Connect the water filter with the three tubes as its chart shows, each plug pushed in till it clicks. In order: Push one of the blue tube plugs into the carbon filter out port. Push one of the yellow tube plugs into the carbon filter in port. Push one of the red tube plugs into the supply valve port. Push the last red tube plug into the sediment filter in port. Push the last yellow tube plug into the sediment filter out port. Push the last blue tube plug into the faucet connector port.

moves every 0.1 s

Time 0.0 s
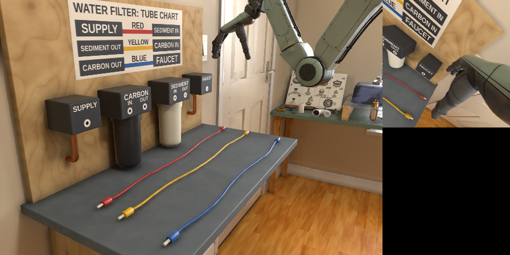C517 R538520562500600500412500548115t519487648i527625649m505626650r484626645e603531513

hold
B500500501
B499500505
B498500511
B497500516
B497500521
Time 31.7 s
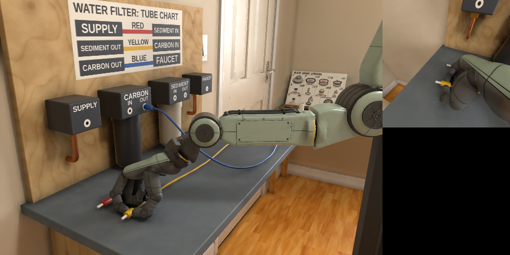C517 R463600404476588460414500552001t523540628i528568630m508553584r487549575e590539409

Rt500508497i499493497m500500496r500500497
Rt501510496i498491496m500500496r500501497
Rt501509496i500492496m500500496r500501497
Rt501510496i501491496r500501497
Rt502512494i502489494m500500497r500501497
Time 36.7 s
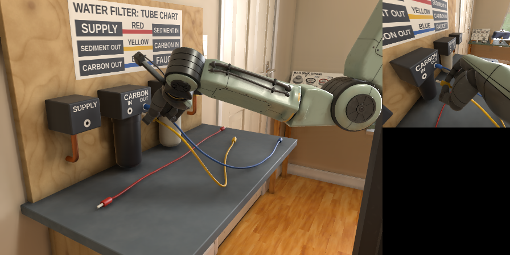C517 R472557451445577531540492591002t524541628i524569631m508555575r486552567e579535407

hold
hold
hold
hold
hold
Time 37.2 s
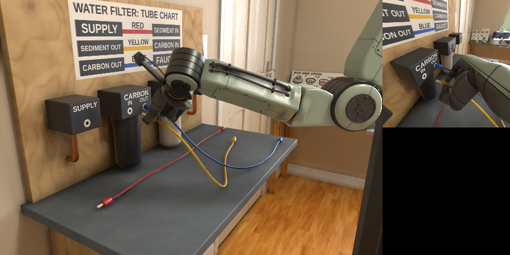C517 R472557451445577531540492591002t524541628i524569631m508555575r486552567e579535407

hold
hold
Rt500507497i502492495m500499501
hold
hold
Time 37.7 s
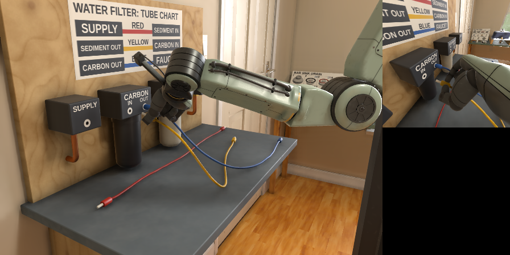C517 R472557451445577531540492591001t524541628i525568631m508554575r486552567e579535407

hold
hold
hold
hold
R497498501498502496500
R493496503496504493500
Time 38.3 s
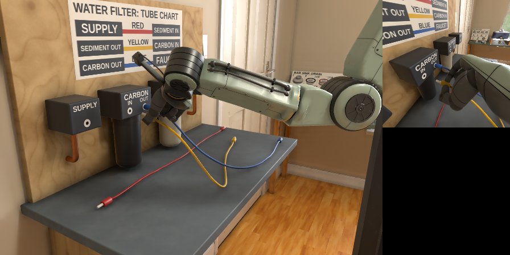C517 R472557451445578531540492591001t524541628i525568631m508554575r486552567e577535407

R490495504495506490500t500508496i501491495
R489496504495506489500t500507497i501492496
R488495504495506489500t500508497
R490495504495506489500t500510495i502490494
R492496503495505491500t500512494i502488493
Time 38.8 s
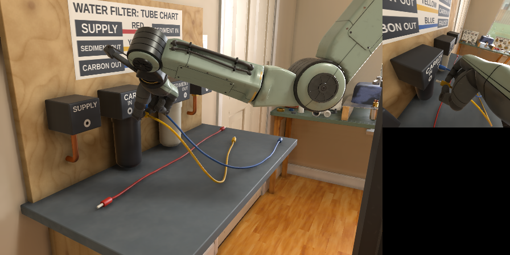C517 R467555454466590528549492587001t524541628i524568630m508554575r486552567e559524408

R493497503496504493500t501514493i503486492
R494498503t501516492i503484491
R494499503t501512494i503488493m500501500
R496500503t500508497i500492496m500501499r500501499
R496499503t500507497
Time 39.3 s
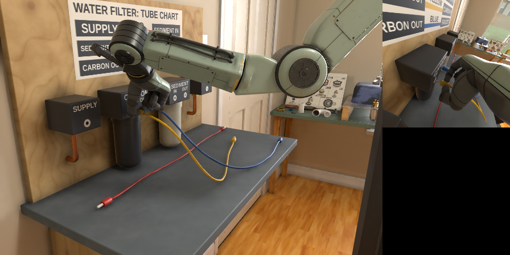C517 R464554455473593526552491585002t524541628i527568631m508554575r486552567e552519410

R496499503
R496500502m500500501r500499501
R497500501
Rt501509496i501491495
Rt501511495i501490494
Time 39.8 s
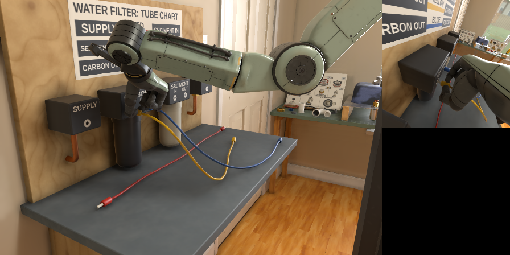C517 R462554456473593526552492585002t523540628i525568631m508555576r486552567e550518410

Rt502513494i502488493
Rt501509496i502492495m500500499r500501499
Rt501507497i502492496
R497500502t501509496i502490495
R495500503t501511494i502489493m500499500r500499501
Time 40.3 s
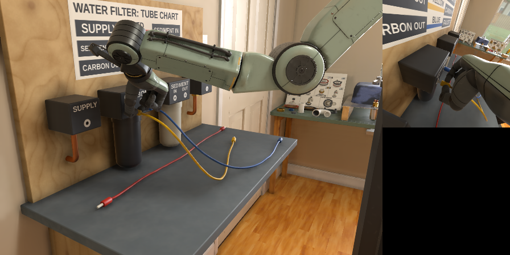C517 R462554456473593526552491585002t523541628i525568631m508555575r486553566e550517410

R493499504t502513493i502487492
R492500503t502515492i502485490m500500501
R491499503t503517491i502483489
R490499504t503518491
R491500504
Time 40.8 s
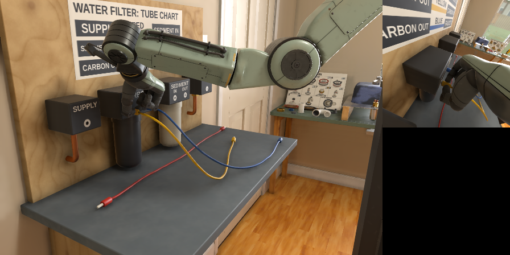C517 R460554458473593526552491585001t522541628i524568631m508554576r486551568e548515411

R491500504
R493500503
R493500504
hold
hold
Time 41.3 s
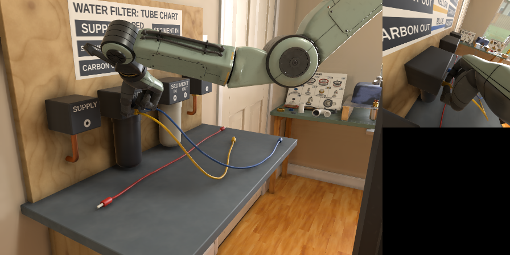C517 R459554458473593526552491585001t521541627i524568631m508554576r486551568e547514411

R495500502
R497500501
R499500500
R501500500
R502500499
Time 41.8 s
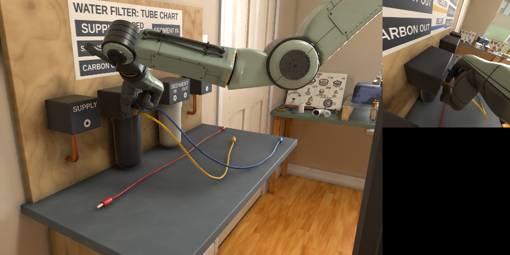C517 R459554458472593526552492585001t522541628i524568631m508554576r486551568e548515411

R502500499
Rt502514493i503486491m500500499r500501499
hold
Rt502516492i503484490
Rt502517491i504482489
Rt501513494i502486492
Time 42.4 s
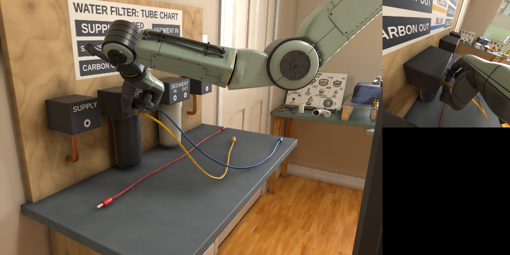C517 R459554458473593526552492585001t522541628i525568631m508554575r486552567e548515411

R500500500t500505498i499495497
R500500500t500499500i500501500
hold
Rt500499500i500501500
Rt500499500i500501500
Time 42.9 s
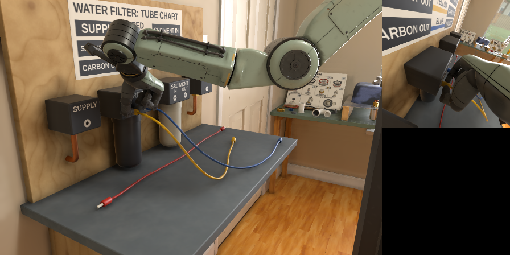C517 R459554458473593526552492585004t522540628i524570631m508554575r486552567e548515411

R500498500t501497500i500503500
R504490497t501492500i499509499m500499504r500498504
R508483493500499500500m500499507r500498506
R510482486501496502500t500497501i499505500r500499506
R509485481502493503500t500502501m500500507r500499507
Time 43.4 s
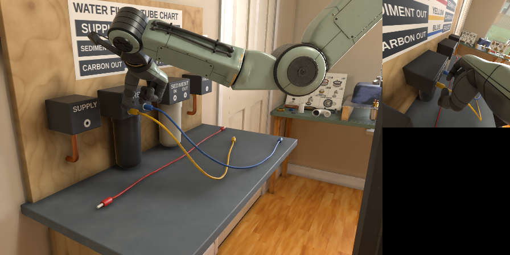C517 R462547454470592525548492587014t522533628i523578630m508553581r486551573e551518409

R508490475502490504500i500499500m500500507r500499506
R505494470503487506500m500500506r500498505
R505496466504485507500m500499504r500499503
R506496464503484507500m500500502r500499502
R505498465503483507500
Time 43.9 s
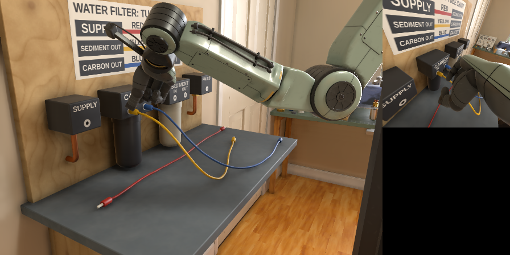C517 R465544436453586520524491597011t522535629i523578630m508553589r487548579e566529403

R504501469503482506500m500500501
R502505474502481505500
R500510479501481504500
R498515485500481502500
R497517489500481501500
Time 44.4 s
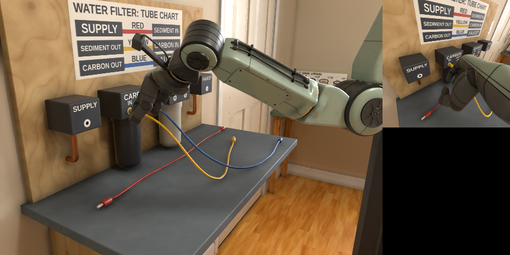C517 R464548423444583504490488599011t522535629i523578630m508552590r487548579e582536402

R496520493500481500500
R495523495499481499500
R493524499499481499500
R492526501499481498500
R492528503499481497500
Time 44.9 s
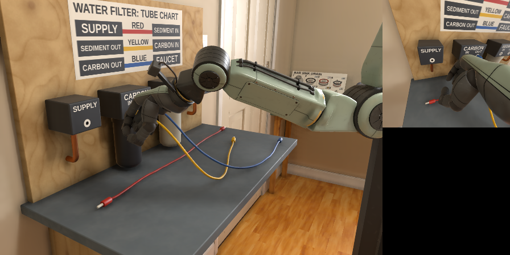C517 R461562420449584483455490589011t522535629i523578630m508552590r487548580e590539406

R492529505499481497500
R491530506499481496500
R490531507499481496500
R490530508499482496500
R491530507499483496500
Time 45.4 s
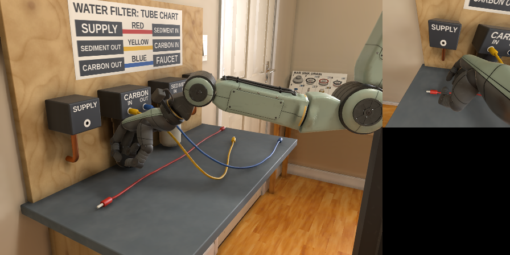C517 R457578422465587467426496567011t522535629i523578630m508552590r487548580e588538411

R491526506499484497500
R493522506499487497500
R494517505500490498500
R496513504500492498500
R498507502
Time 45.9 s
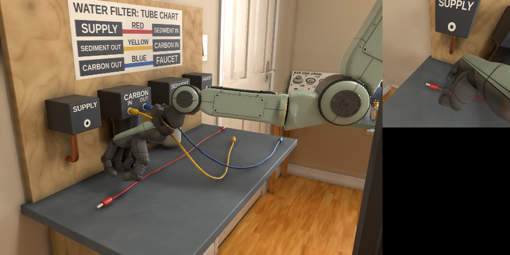C517 R454588424477589460414500550011t522535629i523578630m508552590r487548580e580535416

hold
R500500500500500500500
hold
hold
R496505495
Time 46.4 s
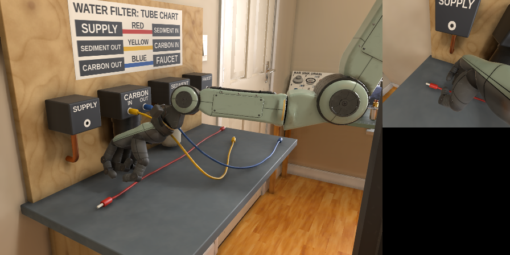C517 R454589424477588460414500550011t522535629i523578630m508552590r487548580e579535417

R492511489
R490514487500500501500
R491513487
R492512489
R494512492
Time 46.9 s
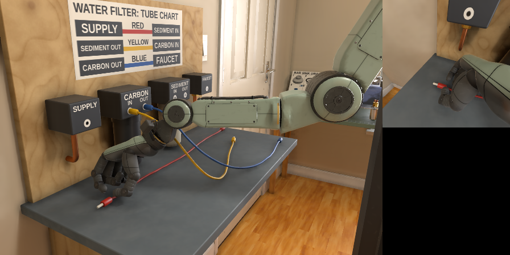C517 R449596418476588459413500550011t522535629i523578630m508552590r487548580e575533415

R497512495
R498510497
R498508498
R499506498
R500504499
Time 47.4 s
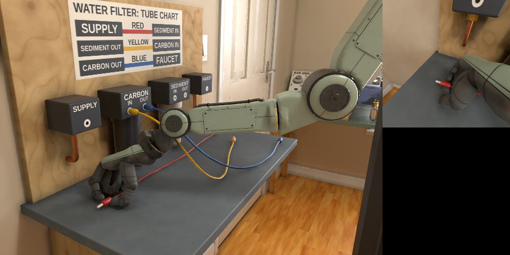C517 R448600416476588459414500550010t523536628i523578630m508552590r487548580e572532415

hold
hold
Rt499502500i500497500
Rt499504500i500495500
hold
Ri501495500
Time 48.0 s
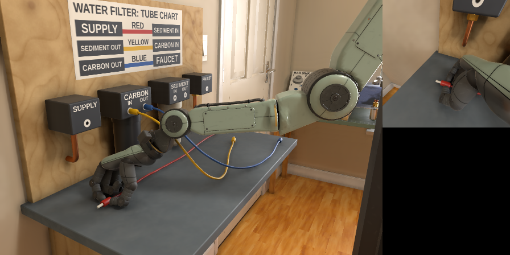C517 R448600416476588459414500550005t523538628i524573630m508552590r487548580e572532415

Ri501495500
Ri501495500
Rt500498500i500500499
R501502500t501505497i501494496m500500498r500500498
Rt501513494i502488493m500499496r500500496
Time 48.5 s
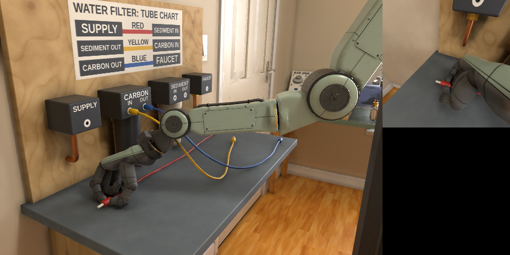C517 R448600416476588459414500550003t523539628i525570630m508552589r487548579e572532415

Rt501518492i503484491
Rm500500496r500500496
R500501500500499500500t502518492i503484492m500500496r500500497
Rm500500496r500500497
Rm500500496r500501497
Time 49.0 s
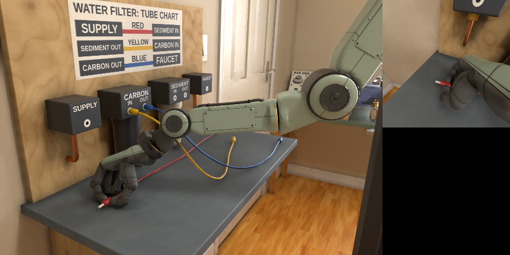C517 R448600416476588459413500550000t523541628i525568630m508552582r487548573e572532415

Rt502518491m500500496r500501497
hold
R500499500i503484491m500500497r500501497
R500494500
R501487500500501500500t502516492i503485492m500501498r500501498
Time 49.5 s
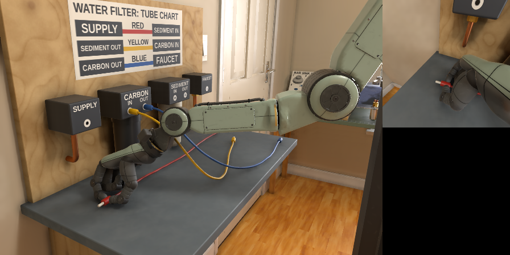C517 R448599416476588459413500550000t522541628i525568630m508552577r487550569e572532415

R502481500500502501500t501512494i502489494m500501498r500501498
R503481499499504501500t501508496i501493497m500501498
R504485498498506502500m500501498r500502499
R506488497498508503500t502510496i502491496m500501499
R506490497498510504500t502512494i502489494m500501500r500501500
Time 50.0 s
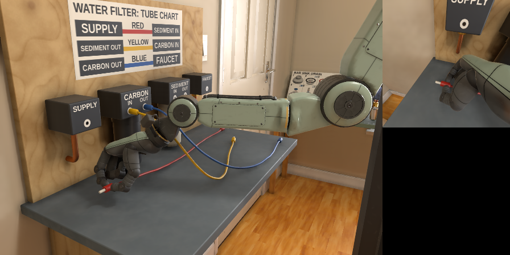C517 R450590416468586460420498559002t522540628i525568630m508554575r487552567e579535413

R508491497497512504500t502510495i502491495
R510490496497514504500t502512494i502489494
R510489495497515505500t502514493i503488493
R511489495497516506500t502516492i503486492
R511488495496517506500t502518491i502484491
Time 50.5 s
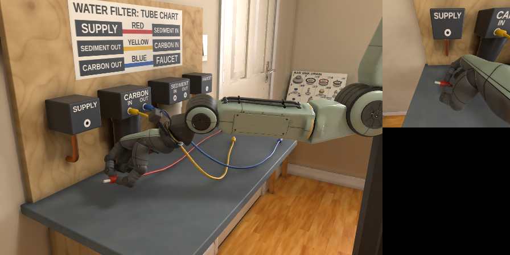C517 R455584414450580467440495580002t522540628i530568630m508554575r487552567e589539409

R511487495496517506500i500483490
R511487495496517505500t504520489i497483490
R510488495496517505500
R508487496496517504500
R506487497495517503500
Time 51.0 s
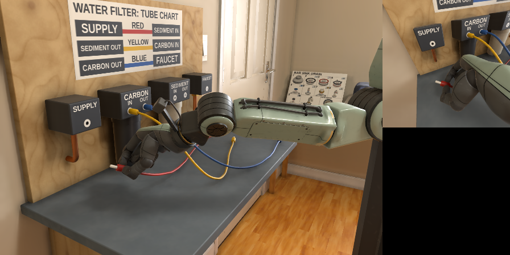C517 R459576412434572480469498595001t521541628i525568630m508554575r487552567e595540405

R504486498493517502500
R502486500492516501500
R499485501492516500500
R497484503491515499500
R495484504489514498500
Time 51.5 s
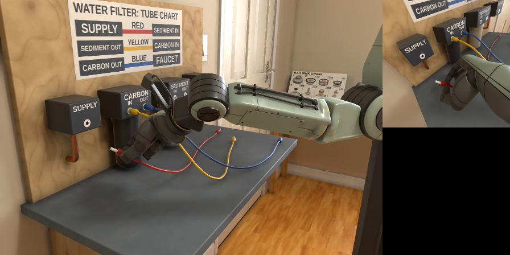C517 R459567413428568490498513599001t521541628i525568630m508554575r487552567e589539403

R492484506488514497500
R490485508488513496500t505520489
R489486509487511495500
R489487509488509496500
R490488508490507496500
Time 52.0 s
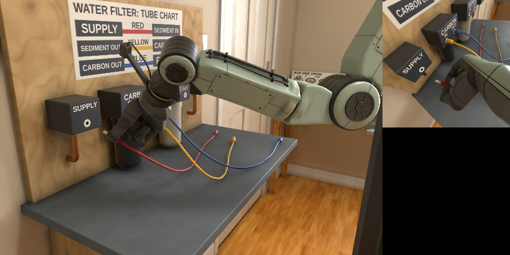C517 R455560417429570489519533592001t522541628i525568630m508554575r487552567e575533403

R492491507492506496500t505519490i503484491
R493492505493505497500t504517492i502486493
R496495503496503498500t504513494i502490495m500500499r500500499
Rt502509496i501492496
hold
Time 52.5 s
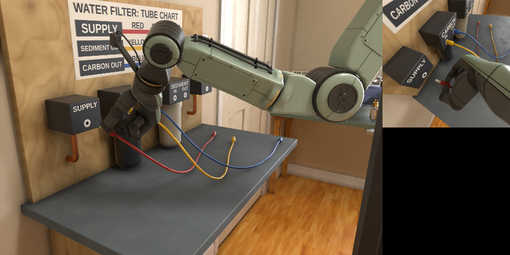C517 R452557420432572487527541587001t524541628i524568631m508554575r487552566e568530404

Rm500500501r500500501
hold
hold
R500500500499500500500
hold
hold
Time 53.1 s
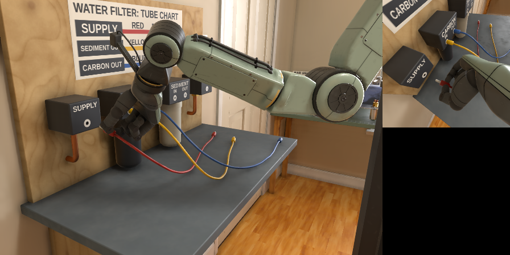C517 R452557419432572487527542587001t524541628i524568631m508554576r487552567e568530404

hold
hold
hold
hold
hold
hold
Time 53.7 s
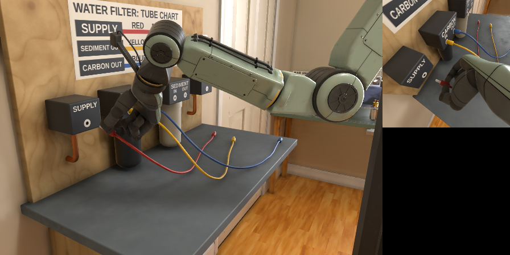C517 R452557419432572487527542587001t524541628i524568631m508554576r487552567e568530404

hold
hold
hold
hold
hold
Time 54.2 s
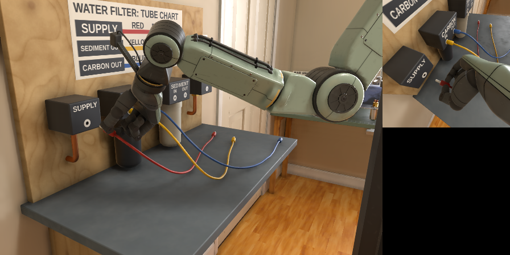C517 R452557419432572487527542587001t524541628i524568631m508554576r487552567e568530404

hold
hold
hold
hold
Rt501509496i502491495
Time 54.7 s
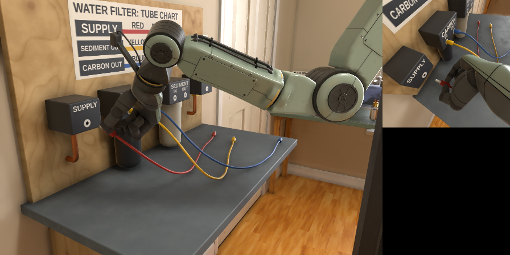C517 R452557419432572487527542587001t524541628i524568631m508554576r487552567e568530404

hold
hold
hold
hold
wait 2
R497498501500502496500
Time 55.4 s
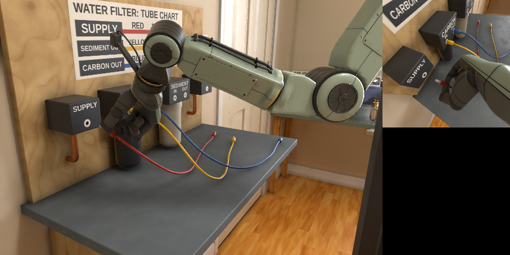C517 R452557419432572487527542587001t524541628i525568631m508554576r487552567e568530404

R493497502499503492500
R489496503498504490500t501510496i502490495
R489496504498505488500t501509496
R489494504498505488500t501511495i502489494
R491494503498504488500t501513494i501487492
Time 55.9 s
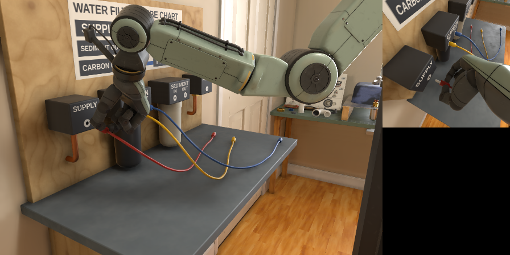C517 R447556421445583489541538583001t524541628i526568631m508554576r487552567e552519404

R493496502498503490500t501512494
R494497502499503493500t502513494
R494498503499502496500t501509496i502491495
R494499503
R495499503
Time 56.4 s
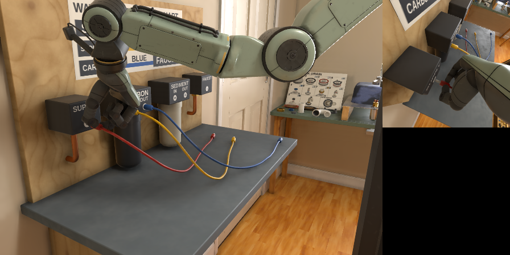C517 R444555423455588489549535580001t523541628i524568631m508554576r487552567e543510405

R496499503
R496499503
R496500502
hold
Rt501511495i502488493
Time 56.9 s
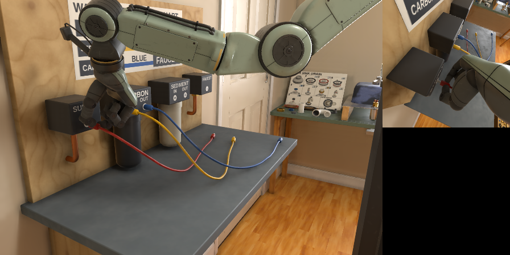C517 R442554424455588489549535580001t523541628i524568631m508554576r487552567e541508405

Rt502513494i503486492
R499500501t502515493i503485491
R498500501t502517491i503482489
R496499502t502519490i501480487
R493498503i500480486
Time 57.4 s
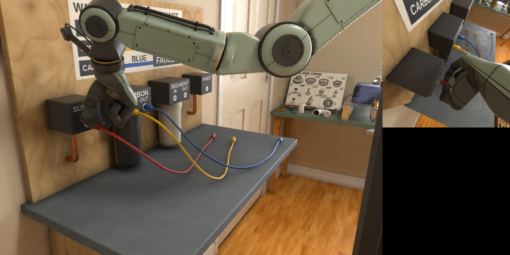C517 R442555424455588489549535580001t522542628i527569632m508554576r487552567e541508405

R492499504
R491500505t505519490i503480487
R491501504
R490500505
R488500505t503518490
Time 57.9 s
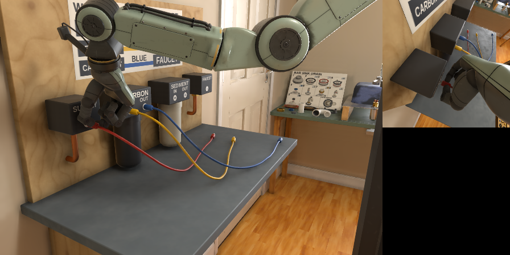C517 R441554425455589489549535580000t521542628i525569631m508554576r487552567e539506406

R487501505
R488501505
R489500505
hold
R490501505
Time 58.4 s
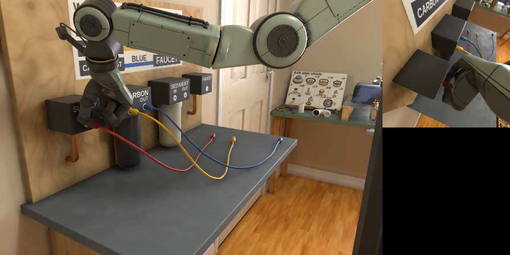C517 R439554426455589489549535580000t517542627i525569631m508554576r487552567e538505406

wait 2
R490500505
R490499505
R490500506
R490501507
hold
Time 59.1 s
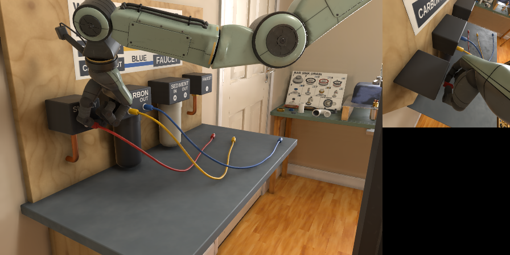C517 R439554426455588489549535580000t516542627i525568631m508554576r487552567e538504406

R490502506
R490501505
R489500504
hold
hold
